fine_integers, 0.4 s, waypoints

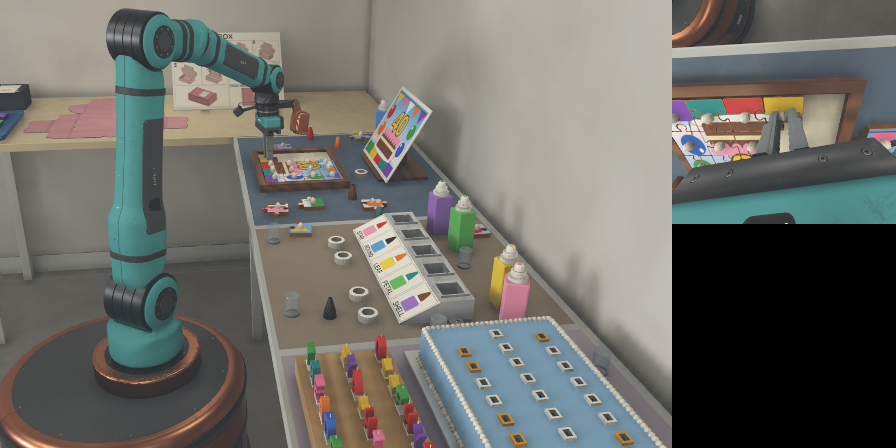R 484 415 41, 0 -5 -100, -3 100 -5, 12. Base. Camera -8 -1494 710, 32 85 -41, 94 -34 2
48410,41455,4082,404,-31367,810,1198,0,0,0

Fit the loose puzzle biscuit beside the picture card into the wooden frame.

48465,41438,4022,402,-31369,805,2699,-12,-10,-5
